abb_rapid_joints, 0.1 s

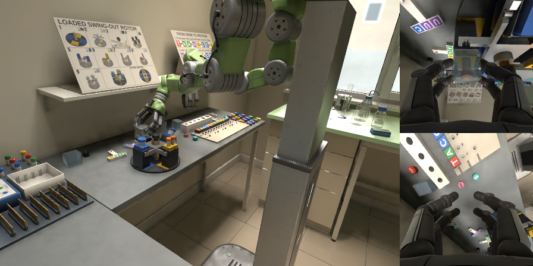R joints 2 -4 59 57 62 -149 -90, 522 -207 186, -1 1 -100, -86 50 2, 28, tips 19 -22 146, 18 22 147, -18 22 147, -18 -21 147. L joints -29 16 55 11 9 -126 72, 531 113 130, 0 64 -76, -100 1 1, 45, tips 18 30 146, 18 -31 146, -18 -31 146, -18 30 146. Torso joints 804. Base. Camera -255 838 527, 52 -78 -35, -82 -58 7
T_ROB_R: MoveAbsJ [1.6,-3.8,59.0,57.2,61.7,-148.9,-90.2], vmax, fine, tool0;
T_ROB_R: g_MoveTo 27.5;
T_ROB_R: Set_thumb [18.9,-21.8,146.2];
T_ROB_R: Set_index [18.4,21.8,146.7];
T_ROB_R: Set_middle [-18.4,21.7,146.7];
T_ROB_R: Set_ring [-18.4,-21.4,146.7];
T_ROB_L: MoveAbsJ [-28.7,15.6,54.6,11.1,9.2,-125.9,71.7], vmax, fine, tool0;
T_ROB_L: g_MoveTo 45.0;
T_ROB_L: Set_thumb [18.1,30.2,146.0];
T_ROB_L: Set_index [18.4,-30.9,146.0];
T_ROB_L: Set_middle [-18.4,-30.6,146.4];
T_ROB_L: Set_ring [-18.4,30.4,146.3];
Set_torso [804.0];
Set_base [0.0,0.0,0.0];

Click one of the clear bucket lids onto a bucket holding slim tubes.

T_ROB_R: MoveAbsJ [1.6,-3.8,59.0,57.1,61.7,-148.9,-90.2], vmax, fine, tool0;
T_ROB_R: g_MoveTo 27.3;
T_ROB_R: Set_thumb [18.9,-21.9,146.2];
T_ROB_R: Set_index [18.4,21.3,146.6];
T_ROB_R: Set_middle [-18.4,21.4,146.8];
T_ROB_R: Set_ring [-18.4,-21.5,146.9];
T_ROB_L: MoveAbsJ [-28.7,15.7,54.5,11.1,9.3,-125.9,71.7], vmax, fine, tool0;
T_ROB_L: g_MoveTo 49.9;
T_ROB_L: Set_thumb [18.1,34.2,146.0];
T_ROB_L: Set_index [18.4,-33.9,146.0];
T_ROB_L: Set_middle [-18.4,-34.6,146.4];
T_ROB_L: Set_ring [-18.4,34.4,146.3];
Set_base [0.0,-0.1,0.0];
